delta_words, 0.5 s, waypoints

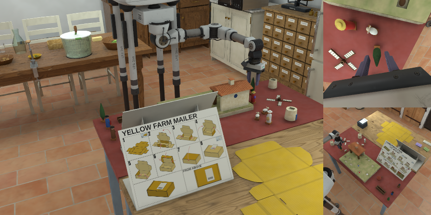R 495 765 1751, 0 100 0, -71 0 70, 43. Base. Camera 847, -2 46 89, 100 5 0

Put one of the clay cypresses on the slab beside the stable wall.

R down 15 close 40 B500500500
